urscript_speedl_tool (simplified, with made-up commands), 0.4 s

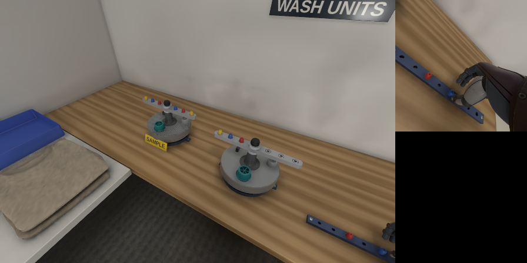R 469 486 159, 0 100 0, 52 0 86, 26, tips 12 20 104, 20 59 105, 5 59 105, -8 34 55, -18 33 50. Base. Camera 539, 0 63 78, 100 0 0

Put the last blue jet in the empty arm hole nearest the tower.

speedl(in_tool([0.000, 0.001, 0.064, 0.00, 0.00, 0.00]), a=5)
rq_move(196)
set_thumb([-0.001, 0.010, 0.000])
set_index([0.000, -0.011, 0.000])
set_middle([0.000, -0.012, 0.001])
set_ring([0.000, 0.000, 0.000])
set_little([0.000, 0.000, 0.000])
set_base([0.000, 0.000, 0.000])
